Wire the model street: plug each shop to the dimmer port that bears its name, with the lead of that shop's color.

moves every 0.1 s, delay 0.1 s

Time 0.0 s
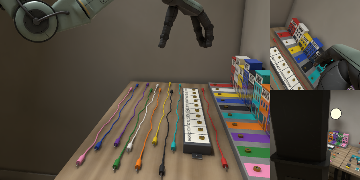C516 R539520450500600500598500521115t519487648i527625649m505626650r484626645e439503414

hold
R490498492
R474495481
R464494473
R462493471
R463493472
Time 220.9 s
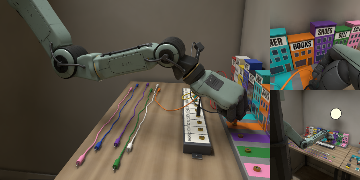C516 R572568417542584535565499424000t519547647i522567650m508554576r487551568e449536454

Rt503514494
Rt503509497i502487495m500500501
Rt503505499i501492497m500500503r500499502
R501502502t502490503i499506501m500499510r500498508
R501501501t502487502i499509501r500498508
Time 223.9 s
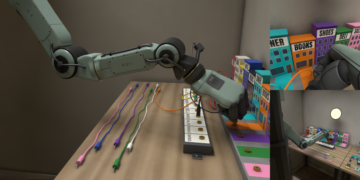C516 R573568417544584533565497424000t519544648i522567650m508553579r487550571e449536455

hold
R499506499
R499509499m500500499r500501498
R499511499
R499513500
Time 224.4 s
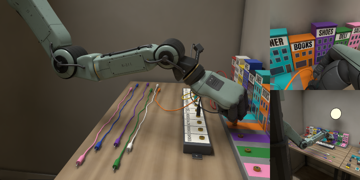C516 R573568417544583533565496424000t519544648i522567650m508554576r487551568e448536455

R499514500
R499513500
R500514500
R500513500
R500508500
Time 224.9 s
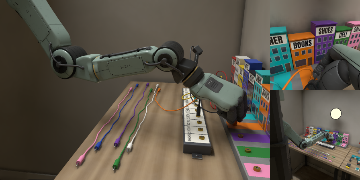C516 R572570417545583533565496424000t521543648i522567650m508554576r487551567e448536455

R501503500
R501502501
hold
hold
R500501500t502521492i504480492
R499499499500500500500t500507498i501493498
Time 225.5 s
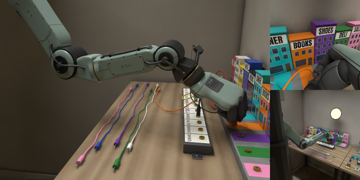C516 R572569417544584533565497424000t520543648i522567650m508554576r487551567e448536455

R495494496t500499500i499500500
R491486493i499500500
R487475495498497501500t501498500i500501500
R484470501495494503500t500496500i499505500m500500502r500499504
R484472518494492504500t500494500i499508500m500499509r500499506
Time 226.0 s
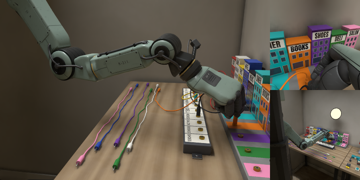C516 R569563415543584533566496425000t520543648i522567650m508554576r487551567e446537454

R486478531494491505500t499495500m500500507r500499506
R491488524495493503500m500497506r500499507
Rm500498505r500499506
Ri500501500r500499505
hold
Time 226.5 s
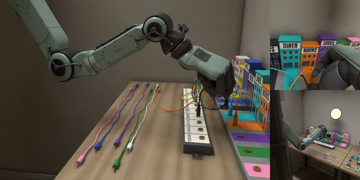C516 R562554424535589529574493433007t520537648i521575650m509551585r487549577e445539457

Rm499501502
R500499501
Rt500494502i499507502
Rt500480503i498523503
Rt500463501i498538500m500501501
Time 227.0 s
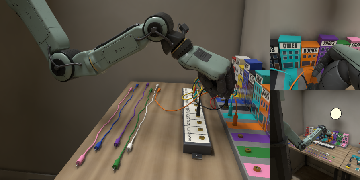C516 R563554424534589529574493433010t519535649i521578651m508552589r487549579e445539457

Rt500459497i499539496
Rt500469496i500526495
Ri501512497
Rt501492498
hold
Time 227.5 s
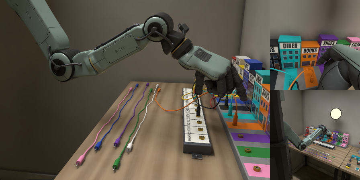C516 R563554424534589529574493433081t519488648i519624648m508553590r487549579e445539457

hold
hold
hold
R495501511t500508502i500492502
R491503522500499501500t500512502i500488502
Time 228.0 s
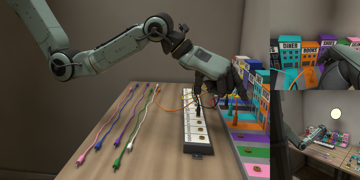C516 R562554424534589529574493433084t520486647i520625648m508553590r487549579e445539457

R490504526500498501500t500514501i500486501
R490504526500497500500t500512500i500488500
R490504528500496500500t500510500i500490500
R489503530500496501500t500509500i500490496
R488503531500496501500t500508496i500490490
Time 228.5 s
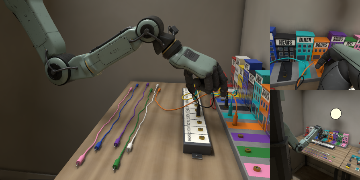C516 R557556439532590531578494437052t519507649i520605650m508553590r487549579e439544464

R488503532500495501500t501509488i501490485
R488504531500495501500t502509484i502491485
R488504530500495501500t502508484i502491490
R488504531500494501500t502508491i502491496
R488504531500494501500t501509496i501490499
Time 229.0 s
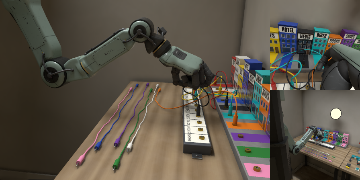C516 R550558457528590533583494444029t522522631i522587631m508553590r487549579e432548470

R489503531500494501500t500510499i500495500
R489503530500494501500i500495500
R488504530500495501500i500496500
R488504531500495501500t501500500
R488504531500494501500t500501500
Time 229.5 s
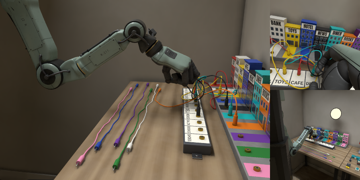C516 R543560474523591534588495453013t522533629i523578631m508553590r487549579e426550476

R488504531500494501500t500502500
R488505532500494501500t500501499i500497499
R489504533500494500500t501506497i502492497m500499497r500500498
R488505533500494500500t500502500i500499500m500499499r500500501
R488505534500494501500t500504499i500496498m500499498r500500499
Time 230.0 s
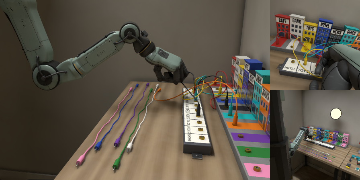C516 R537563490519591536592496462008t523537627i524574630m508554590r487549578e421552480

R488506538500493501500t499499501i499502500m500498499r500500501
R487508542499492501500t500499501i500501500m499498498
R486509544499492500500m499496496
R487510540498493500500m499497497
R490514528499495500500i500498500m499498498
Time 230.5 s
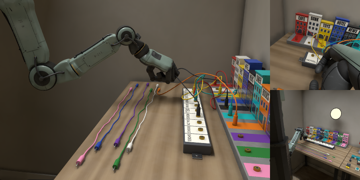C516 R530567508514592538596498471010t522537629i523579631m508552590r487549579e415554483

R493517520499496500500m500499499
R493519521i501495499m500501501
R493519523498496499500i501494499
R495512519i501493499
R497505511i501492499
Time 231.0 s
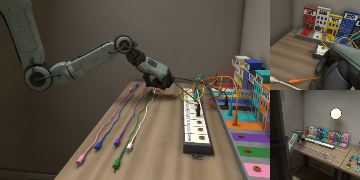C516 R527576516512591540596499472010t522536629i523579631m507552589r487549579e410555484

Ri500498500
Ri500501500
R501500497i500502500
hold
hold
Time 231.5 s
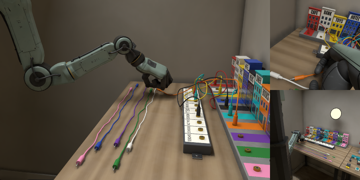C516 R527577518512592538597498475008t522537629i524576630m507552590r487549579e410555484

R502490500499493500500
R504483501499486500500
R506488502499481500500
R508498502499478500500
R509502502500477500500
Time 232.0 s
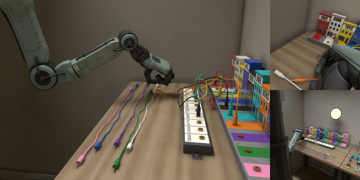C516 R528572518503593538600497498008t522536629i524576630m507552590r487549579e415554484

R509504502500477500500
R509508502500480500500
R509512502500484500500
R506509501500491499500
hold
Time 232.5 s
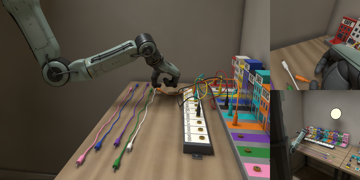C516 R533577519489593536594497535008t522536629i524576630m507552590r487549579e429550482

hold
hold
R496505509499501500500
R493509517
R493511517
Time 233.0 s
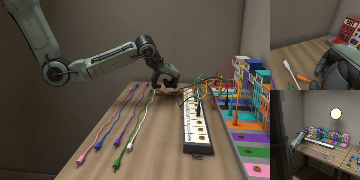C516 R532578522490593535594497535008t522536629i524576630m507552590r487549579e428550482

R495512511500501500500
R497513505
R499512503
hold
R499505501
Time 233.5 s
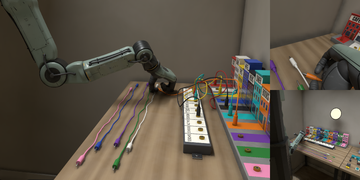C516 R530583526490593535594497534008t523537628i524576630m507552590r487549579e425551484

R500505501
hold
Rt499499501
Rt499500501i500499500
Rt499504501i500496500
